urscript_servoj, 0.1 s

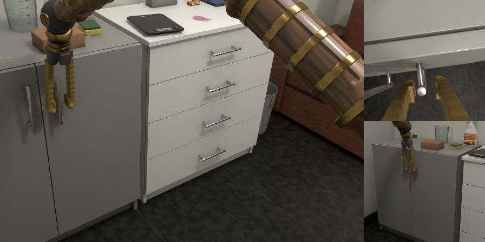R joints -60 57 63 -3 48 13, 619 1011 720, 14 15 -98, 75 -66 1, 40. Camera -451 446 1392, 84 12 -52, 18 -98 7
servoj([-1.0481, 1.0019, 1.1043, -0.0610, 0.8410, 0.2313])
rq_move(182)

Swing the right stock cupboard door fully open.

servoj([-1.0457, 1.0137, 1.0858, -0.0546, 0.8402, 0.2256])
rq_move(255)
